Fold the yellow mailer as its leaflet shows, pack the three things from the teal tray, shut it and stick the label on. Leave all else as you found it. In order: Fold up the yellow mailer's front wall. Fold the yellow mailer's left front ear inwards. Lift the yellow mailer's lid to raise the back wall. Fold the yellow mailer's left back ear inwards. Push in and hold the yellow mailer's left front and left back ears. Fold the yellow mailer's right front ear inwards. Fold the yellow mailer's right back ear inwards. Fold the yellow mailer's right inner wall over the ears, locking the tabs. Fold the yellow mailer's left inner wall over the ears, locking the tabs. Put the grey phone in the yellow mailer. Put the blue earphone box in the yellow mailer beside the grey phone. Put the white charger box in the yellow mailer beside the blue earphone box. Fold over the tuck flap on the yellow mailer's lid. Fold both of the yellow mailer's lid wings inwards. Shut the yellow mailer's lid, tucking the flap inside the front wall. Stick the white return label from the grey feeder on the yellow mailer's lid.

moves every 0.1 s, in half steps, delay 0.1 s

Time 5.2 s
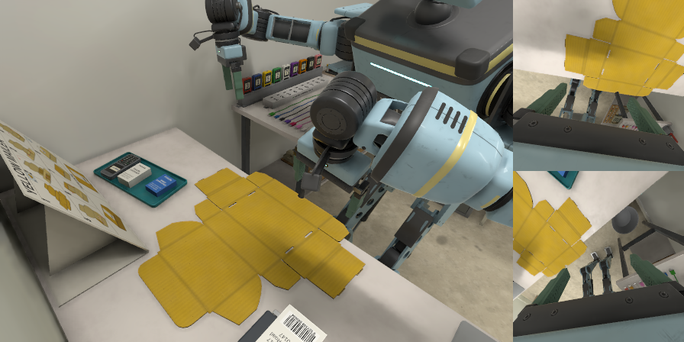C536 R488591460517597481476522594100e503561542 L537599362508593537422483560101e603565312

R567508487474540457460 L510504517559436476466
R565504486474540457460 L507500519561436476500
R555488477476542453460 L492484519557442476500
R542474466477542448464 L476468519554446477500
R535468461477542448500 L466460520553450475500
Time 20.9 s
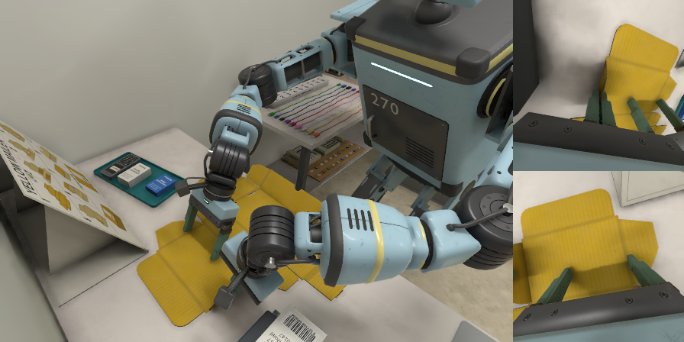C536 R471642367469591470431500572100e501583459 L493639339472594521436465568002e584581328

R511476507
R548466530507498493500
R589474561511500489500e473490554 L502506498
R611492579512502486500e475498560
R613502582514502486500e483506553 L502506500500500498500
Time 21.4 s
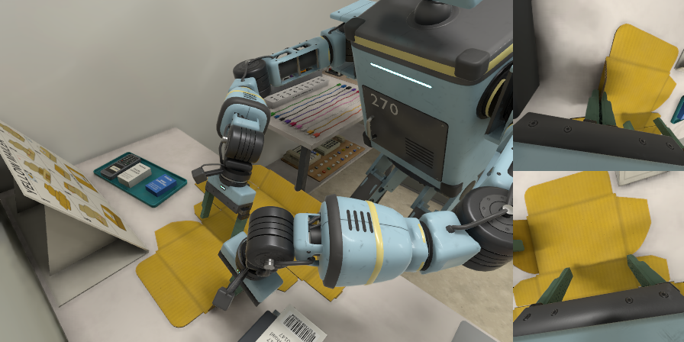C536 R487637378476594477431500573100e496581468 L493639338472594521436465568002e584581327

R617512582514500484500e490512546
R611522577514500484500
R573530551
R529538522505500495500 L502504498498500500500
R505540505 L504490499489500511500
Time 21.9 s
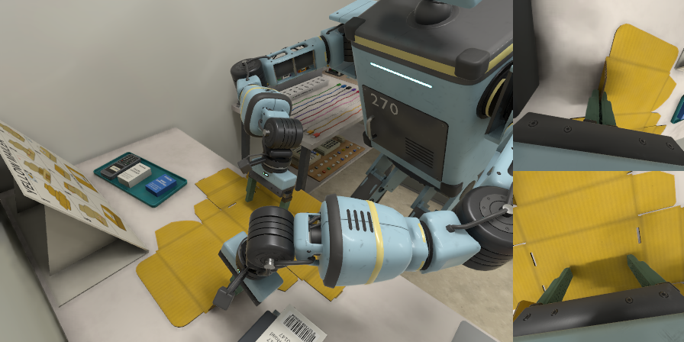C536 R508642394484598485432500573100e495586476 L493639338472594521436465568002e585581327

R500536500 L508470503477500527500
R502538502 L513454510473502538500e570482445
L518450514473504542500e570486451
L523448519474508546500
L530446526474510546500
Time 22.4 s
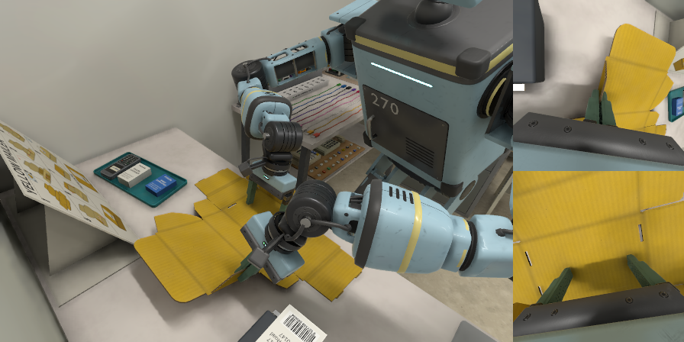C536 R508643393484598484431501572100e496586476 L497627341440580499449463578002e602579316

L534448532479512541500
L537456538484514534500
R500538502 L540466541485512526500
L542474545484508520500
L545484551484506516500
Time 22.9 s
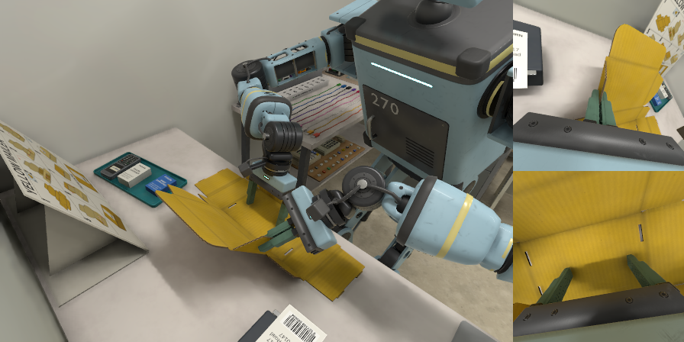C536 R508643393485598485431500572100e496586476 L507614349416552487466467588002e616585312

L547494554485506512500e516518500
L547506554489506507500e512516500
L543518551494508503500
L536530542499506496500
L527538537
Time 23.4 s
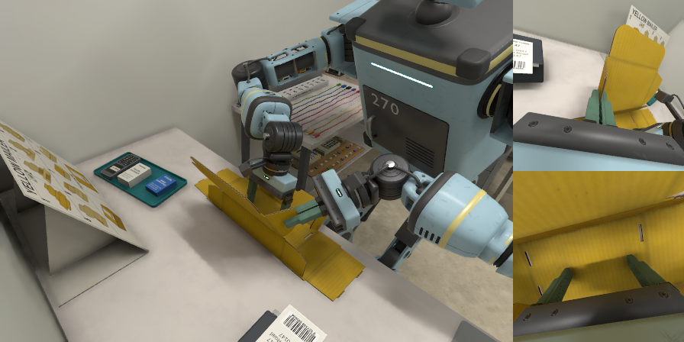C536 R508643393485598484431500572100e496586476 L519611360409538482471474592002e620591313

L520542530
L513544523
L490526499505504489500
L458498471512502482500e484462488
L437490448517502478500e476444485
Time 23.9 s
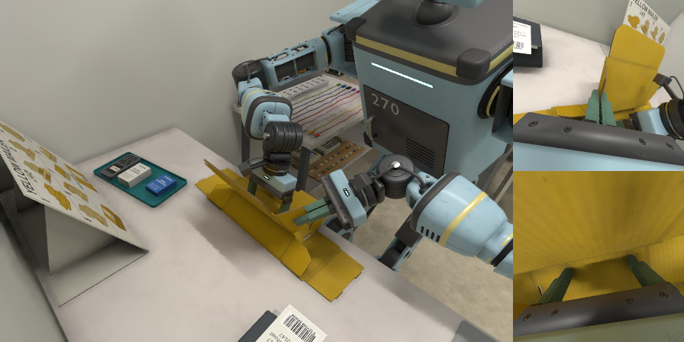C536 R508643393484597484432500573100e496586476 L520614362412545486471470591002e620590313

L428500439519500475500e474450489
L436520442525504477500e485466494
L449538450534510482500e499478494
L460546459538514483500
L469542466534512485518
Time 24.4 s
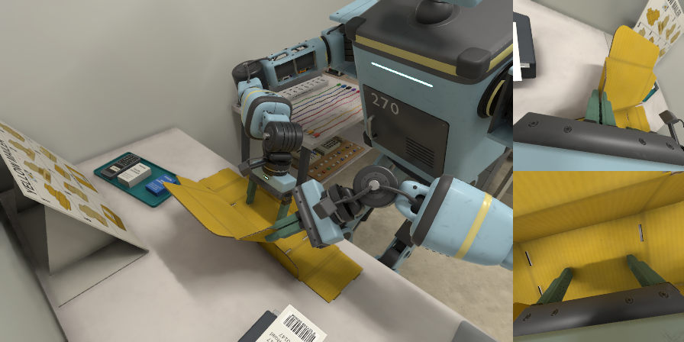C536 R508643393484597484432500574100e496586476 L506614349420559509473452583002e618579309

L481534480
L491518491504500498500
L496500497500498500500
L509492493
L537470487
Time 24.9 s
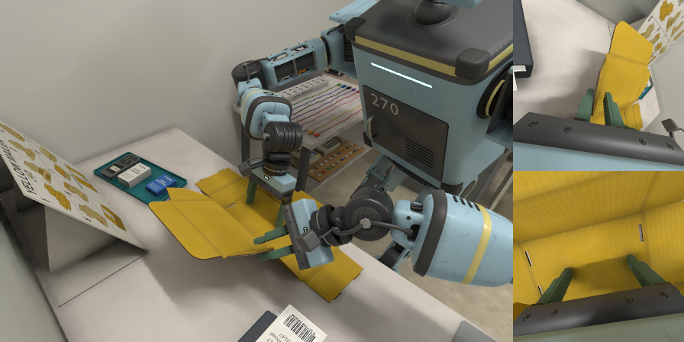C536 R508643393484597485432500574100e496586476 L505617347422561515473446580020e618579309

L556458481496506501500e558460480
L549474474484526500500e554448481
L534496469476542499500
L526508468472548500480
L520516471470550502500
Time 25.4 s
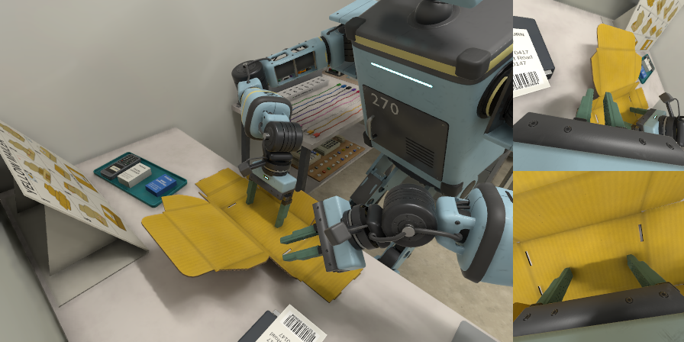C536 R508643393484597485432500574100e496586476 L517612341427564524496460592011e630569306

L517526474468552502500
L509536477468554500500
L496548484464560501500
L487558490458566501500
L481564492454572502500e439512512
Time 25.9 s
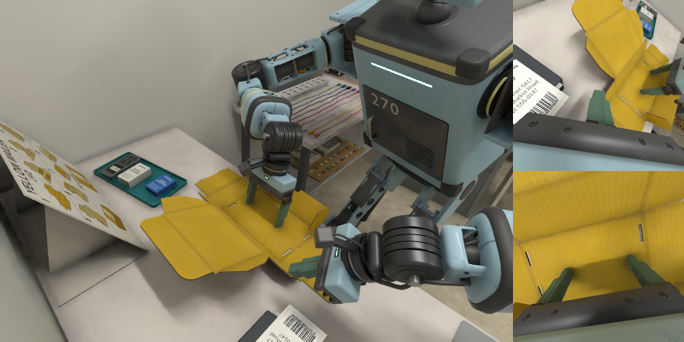C536 R508643393484597485432500574100e496586476 L519622336443574536545491589000e625572307

L481558492458568501500
L487536496474542501500
hold
hold
hold
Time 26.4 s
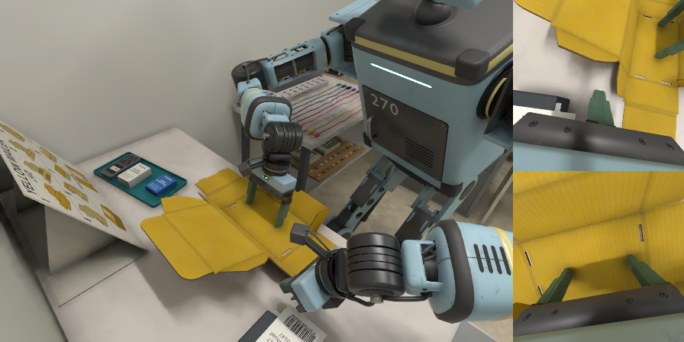C536 R508643393484597485432500574100e496586476 L517630335454581537571508570000e617573308

hold
hold
L498504496
L496506497
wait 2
L494506501
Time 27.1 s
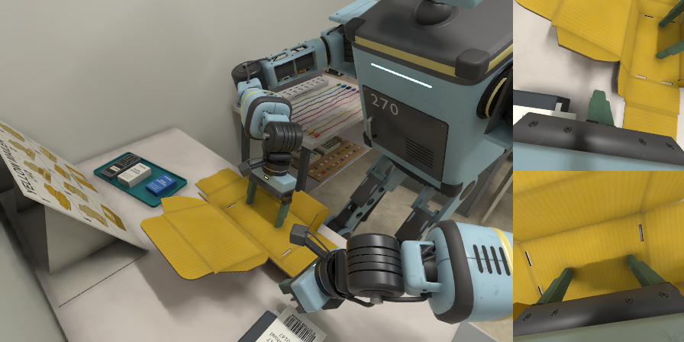C536 R508643393484597485432500574100e496586476 L516630335454581537571508570000e617573308

L476530515500502500500
L464552537
L506550562
L556528575
L562498573500500500500e537486487
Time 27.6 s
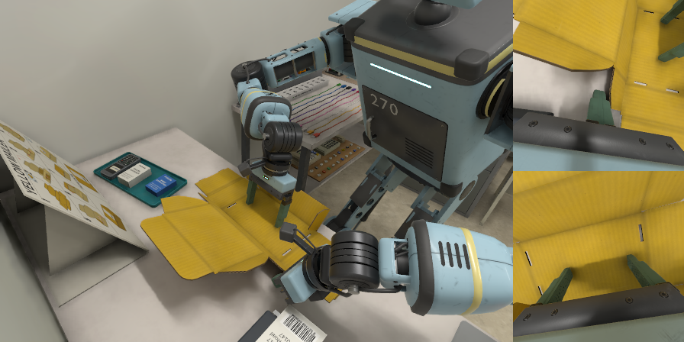C536 R508643393484598485432500573100e496586476 L517638347453580537571509570000e616577309

L538486574
L497486571
L468488569
L453498554
L442508538
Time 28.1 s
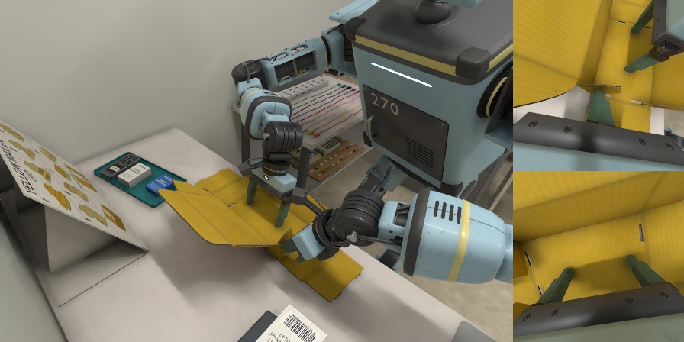C536 R508643393484598485432500573100e496586476 L517634365454581537571508570000e610576311

L440520518e443508525
L446526501
L463522493500500500500
L483512490
L515484490
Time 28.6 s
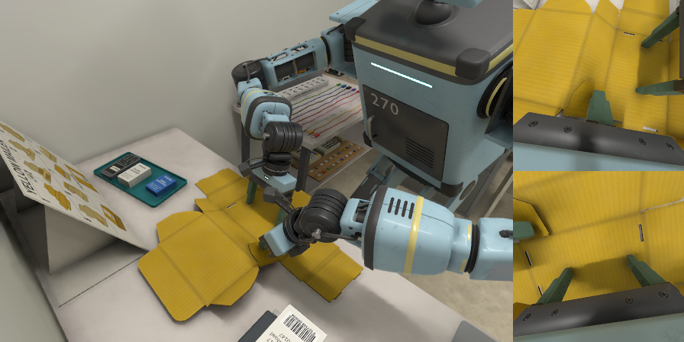C536 R508643393484597485432500573100e496586476 L507639366454581538572508569000e601578316

L545456490
L563442490
L564444494499500496500
L549456504497500478500
L532468514493500459540
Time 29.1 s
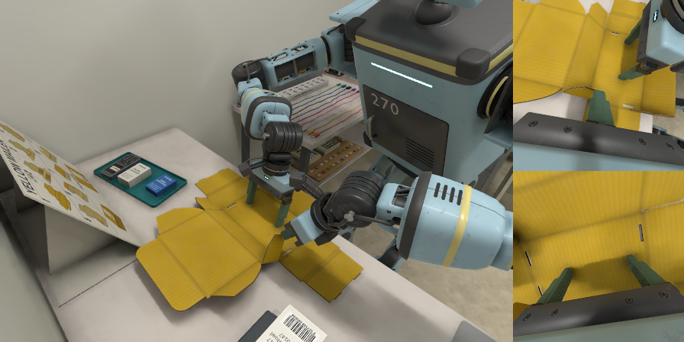C536 R508643393484597484432500573100e496586476 L521625365459583536572505570000e611570310

L525474519491500449540e434450523
L522478517492500451540e435456527
L513486510494500470540
L504498503498500488540
L500502498500500498540
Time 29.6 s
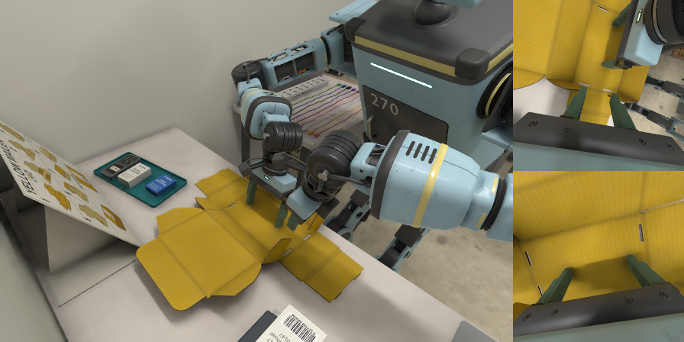C536 R508643393484597485432500573100e496586476 L526621369488594531570486570058e599562314

L498502498500500500540
L496502499500500500537
hold
hold
hold
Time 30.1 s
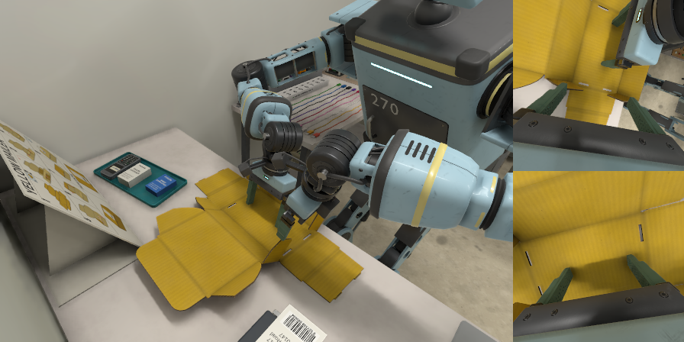C536 R508643393484597485432500573100e496586476 L526620370488594531570486570110e599562314

L496532470
L498556454
L519548493502488498500
L542538547501476494500
L539540553496484497500
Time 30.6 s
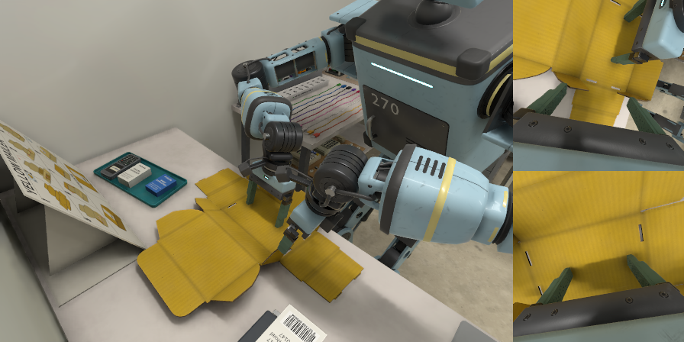C536 R508643393484597484432500573100e496586476 L529624368481594528564490576110e604564312

L518544528492496499500
L499542504
L492542499505506489478e485514508
L488548500505510489500e481516510
L484554500505514489460e475518513
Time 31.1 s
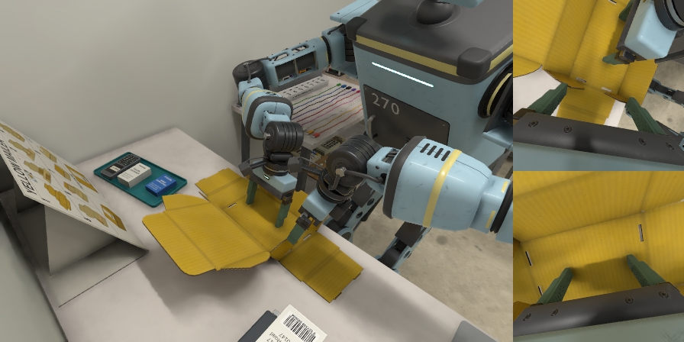C536 R508643393483597484432500574100e496586476 L530626372477594524565497576109e603564313

L486562500501518492460e477526513
L492568497497520492460
L499564496497516490460
L505558495498508488478
hold
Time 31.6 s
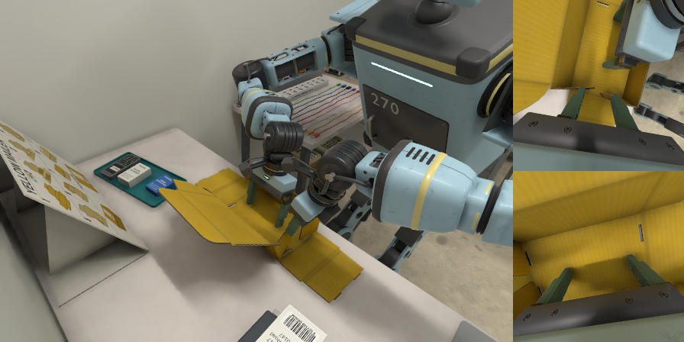C536 R508643393483597484432500574100e496586476 L527629372477594525574500567045e600565314

hold
hold
L509544491499492490500
L513544488500484488494
L517544488502482486500
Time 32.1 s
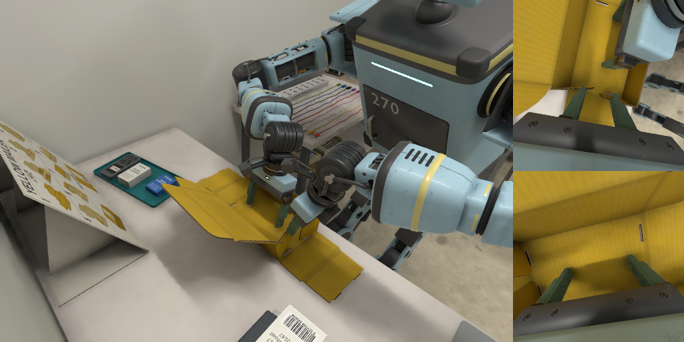C536 R508643393483597484432500574100e496586476 L527629372478594526571497570038e601566313

L515540490502482486500
L511540493500488488500
hold
hold
R502496504
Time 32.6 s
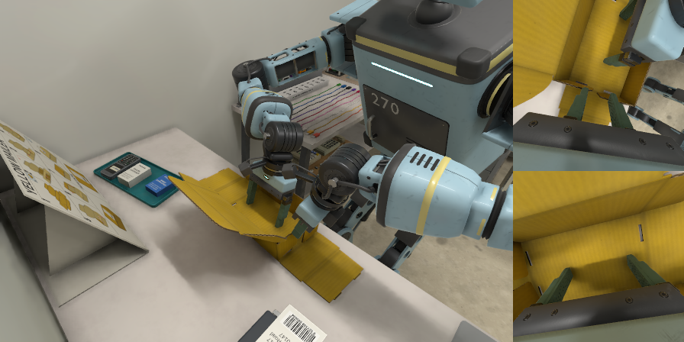C536 R508643393483597484432500574100e496586476 L529629371479594526566493575038e602566313

R501454504504492498500e488470504
R494412503496462499500e479448525
R492400513490432499460e477444553
R488412532486416500500e478454581
R482432551486414500500e484466599
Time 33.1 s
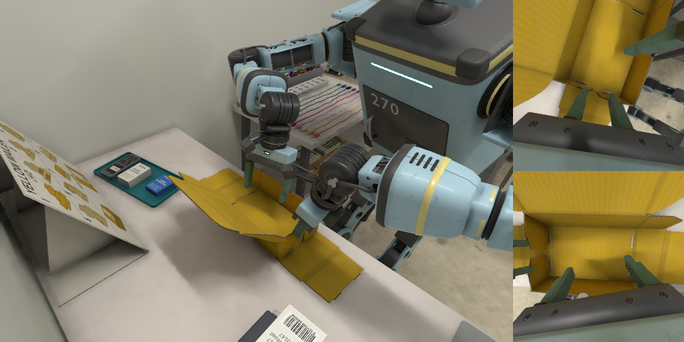C536 R507623398493596474408503539076e491575487 L529629371480594527566493575038e602566313

R477466572488416500500
R472492582488420500500
R473508586488422500500
R473508586488424500500
R474518580488426500500
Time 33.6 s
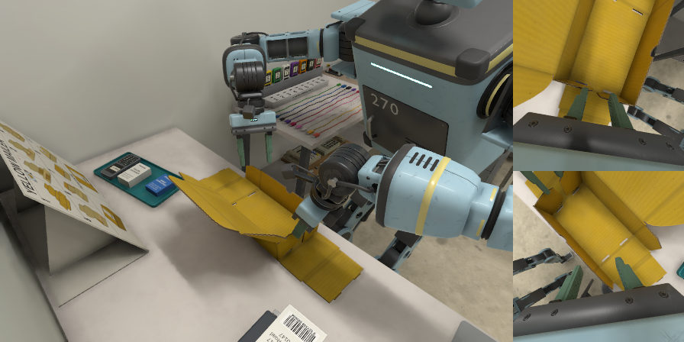C536 R501618420516592465406503466060e492574516 L529629371480594526566493575038e602566313

R475536574490428501500
R484564548492444501500
R494588513496472501500e508528503
R485580478e496526472
R458542453e487518445
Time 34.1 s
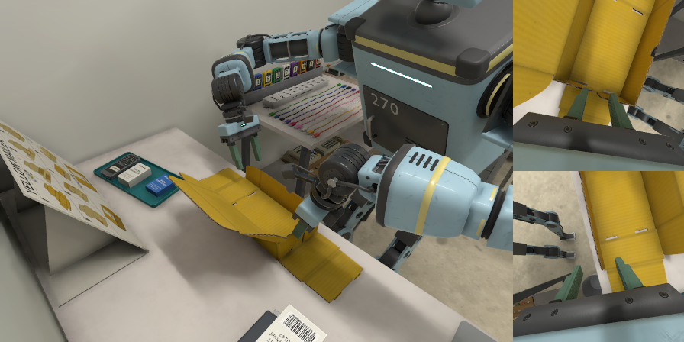C536 R497634429528590468426500433060e495580522 L529629371480594526566493575038e602566313

R447512436502500500490e483510432
R463500428
R491502431
R516504435
R537504443
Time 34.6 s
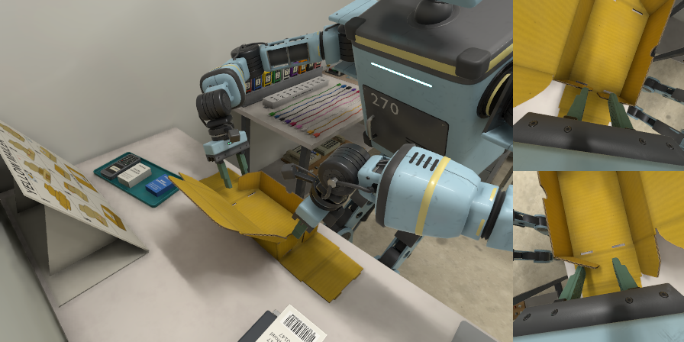C536 R492635412529591469426500433050e492582504 L529629371480594526565493575038e602566313

R552504453
R524502481
R456502522498500500500e499490520
R402502557496500502500
R380500572493500507500
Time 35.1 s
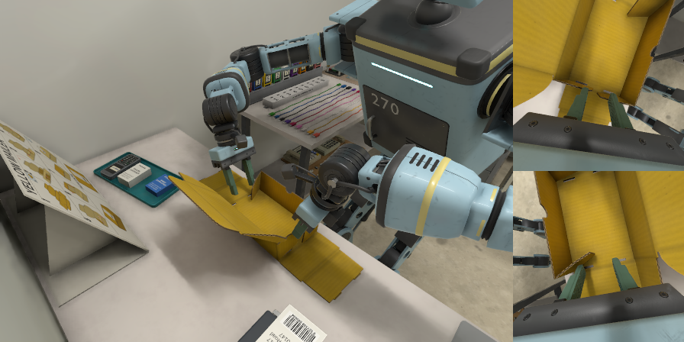C536 R488635412527591468426498433050e492582505 L529629371480594527565493575038e602566313

R385500543489500511506
R396498487482500518500
R438498443484500518507
R499500432e495500462
R548504464504502498500e496496484
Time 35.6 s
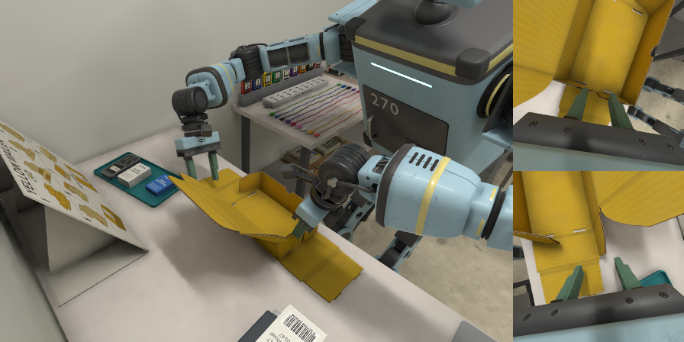C536 R470634409517589457427482434057e492582503 L529629371480594527565493575038e602566313

R573508519514502486500e500496518
R576508545518500482500e504498530
R572510529516500482500e504502518
R562508494511500489500e501504494
R550506465e496506472
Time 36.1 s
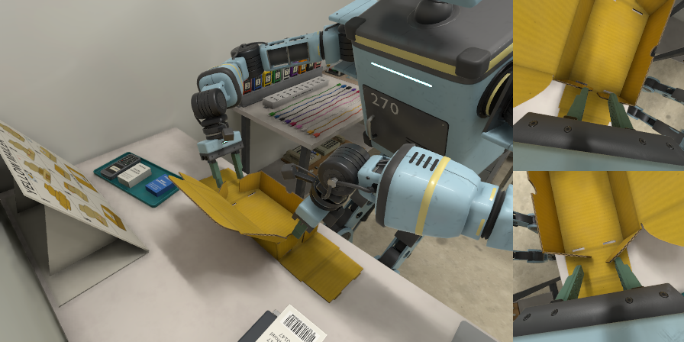C536 R489635414527591468425499433057e492582506 L529629371480594526565493575038e602566313

R545504446502498498491e497506458
R548502437e498506450
R540500447500500498519
R520502471
R503502490500500500540
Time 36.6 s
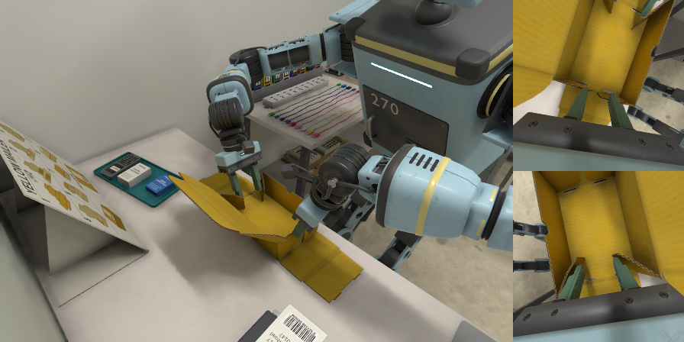C536 R500635402528591469426500433066e492583496 L529629371480594527565493575038e602566313

R498502496500500500535
hold
hold
hold
hold
R487504512
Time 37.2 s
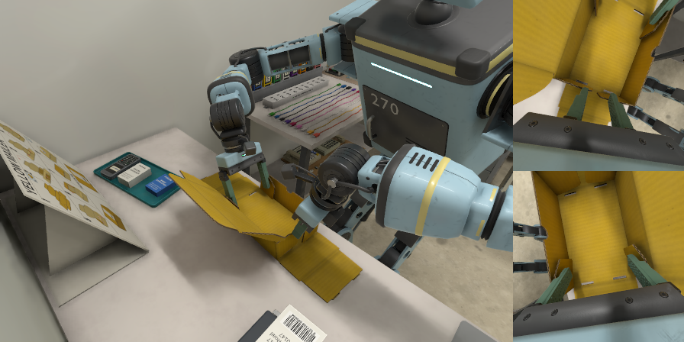C536 R500635402528591469426500433101e492583496 L529629371480594527566493575038e602566313

R470502532
R451494555500500500460
R438482568500500500460
R440478564506518497468
R452482549516550496500e499472540
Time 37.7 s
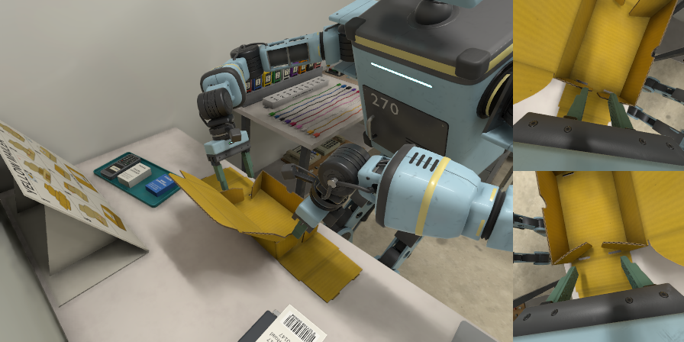C536 R488632416527591468422501437063e492581508 L529629371480594526565493575038e602566313

R464492537523572493500
R466496533525580493500
R468502530525582493500
R468508530527582492500
R471520528527582492500e498490498
